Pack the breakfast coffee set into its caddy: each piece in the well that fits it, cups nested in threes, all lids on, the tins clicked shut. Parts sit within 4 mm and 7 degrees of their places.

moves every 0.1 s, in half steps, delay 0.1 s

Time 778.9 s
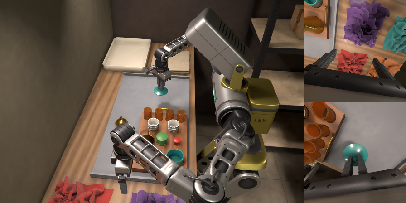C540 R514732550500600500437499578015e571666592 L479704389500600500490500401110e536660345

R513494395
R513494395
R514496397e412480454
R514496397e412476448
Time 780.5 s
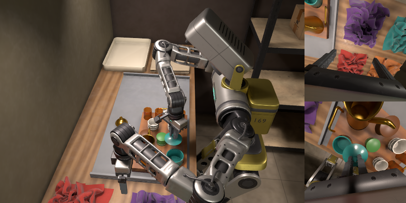C540 R526730457500600500437500578015e513658526 L479704389500600500490500401110e536660345

R505542455
R501536483
R499524498
hold
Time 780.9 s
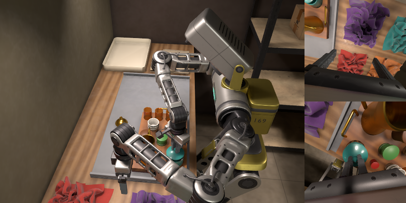C540 R527738446500600500437500578015e512664514 L479704388500600500490500401110e536660345

hold
R500500500
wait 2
R501502502
R501506502
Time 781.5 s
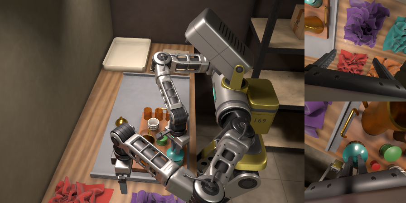C540 R527740446500600500437500578015e512664513 L479704389500600500490500401110e536660345

R500508500
R500510500
R500510500
hold
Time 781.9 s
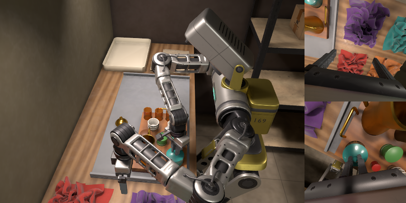C540 R527741446500600500437500578015e512665513 L479704389500600500490500401110e536660345

hold
R500500500500500500511
hold
hold
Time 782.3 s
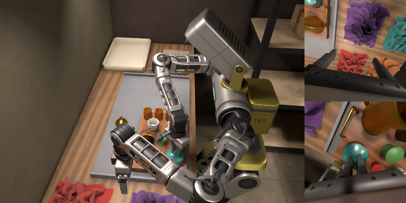C540 R527742446500600500437500578019e512666513 L479704389500600500490500401110e536660345

hold
hold
R500488500
R500470500
R495462512
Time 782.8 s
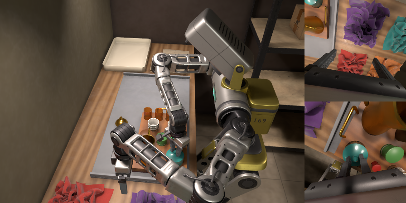C540 R527741446500600500437500578026e512665513 L479704389500600500490500401110e536661345

R489464533500500500506
R476472558
R465486582
R457496595
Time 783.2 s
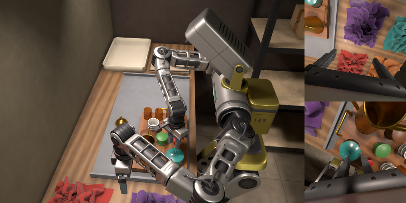C540 R525733453500600500437500578032e512661522 L479704388500600500490500401110e536661345

R450502595
R445506591
R440508588
R435510586
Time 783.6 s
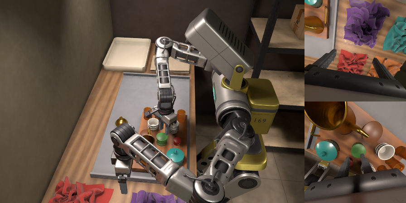C540 R514733474500600499437500578032e516660544 L479704389500600500490500401110e536661345

R428512579e528500554
R423512575
R417510570
R415512564
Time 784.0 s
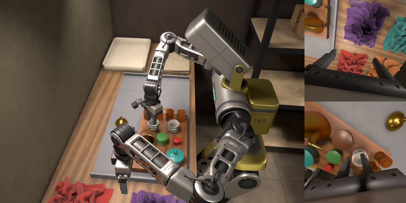C540 R498736492500600499437500578032e522661557 L479704389500600500490500401110e536661345

R412512559
R407514552
R406516546
R410518539
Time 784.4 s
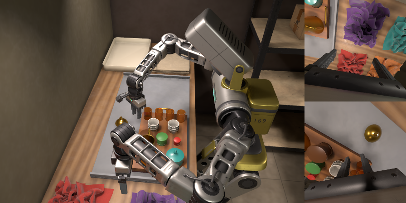C540 R478739506500600500437500578032e523665559 L479704389500600500490500401110e536661345

R420520532
R439522519
R461520510
R482514503
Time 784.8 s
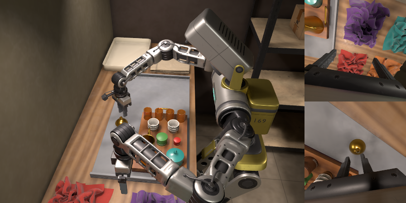C540 R461743513500600500437501578032e519670552 L479704389500600500490500401110e536661345

R494506500
hold
hold
R501504497
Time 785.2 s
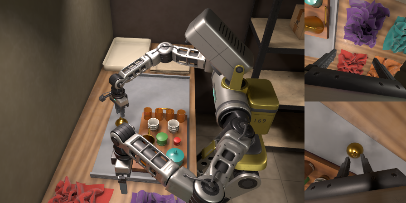C540 R459745514500600500437500578032e518672550 L479704389500600500490500401110e536661345

R499518498
R500534500
R500536500
R502530499
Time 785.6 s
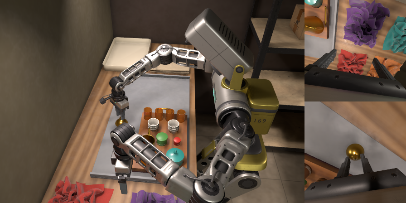C540 R459750514500600500437500578032e518674550 L479704389500600500490500401110e536661345

R500516500
hold
hold
R501500497500500500476
hold
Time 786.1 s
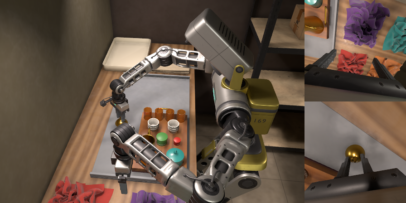C540 R459753514500600500437500578032e518676549 L479704389500600500490500401110e536661345

R500500500
hold
R500496500
R501482497
R505462490
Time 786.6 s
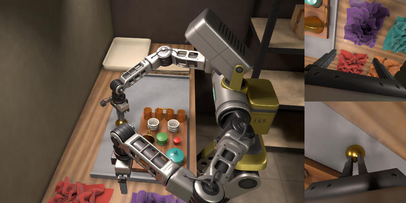C540 R459753513500600500437500578014e518676549 L479704389500600500490500401110e536661345

R516440472
R527426454e497452499
R533426439
R539434431
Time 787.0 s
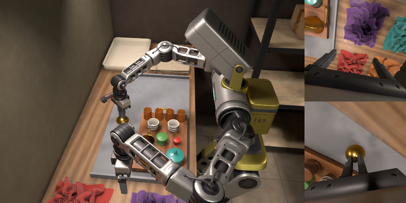C540 R462741507499600500437500578014e518669550 L479704389500600500490500401110e536660345

R542440428
R544440425
R545444423
R544448421
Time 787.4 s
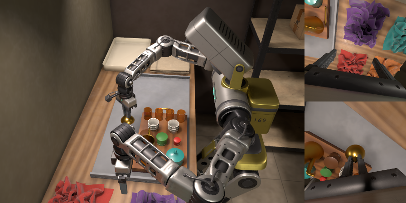C540 R471727492499600500437500578014e517660546 L479704389500600500490500401110e536660345

R544448421
R546450420
R546454420
R546458419e497470442
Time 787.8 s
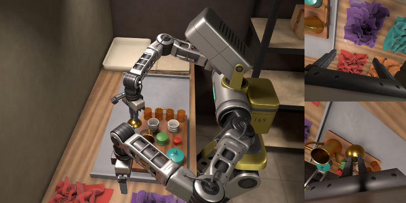C540 R482715474500600500437500578014e515654537 L479704389500600500490500401110e536660345

R548464418e499470437
R546474419
R538498434
R527522454
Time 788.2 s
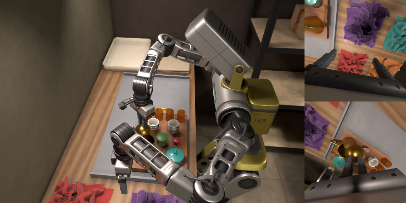C540 R492708456500600500437500578014e515648524 L479704389500600500490500401110e536661345

R514530477
R504528492
hold
R500504500
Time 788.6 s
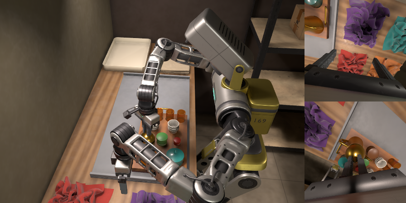C540 R496713449500600500437500578014e514650519 L479704389500600500490500401110e536661345

hold
hold
R498500501
R498502501
R500506500
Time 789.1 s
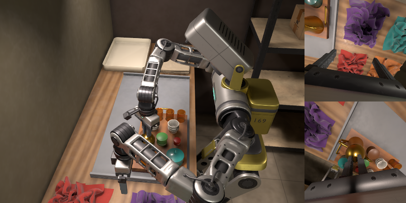C540 R496714449500600500437500578014e514651519 L479704389500600500490500401110e536661345

R500510500
R500510500
R500508500
R500506500
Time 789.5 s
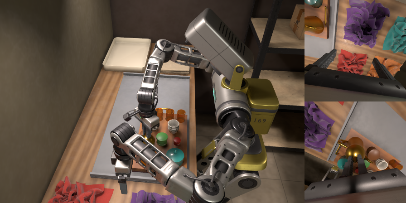C540 R495716449500600500437500578014e514652519 L479704389500600500490500401110e536661345

R500502500
hold
hold
R500500500500500500511
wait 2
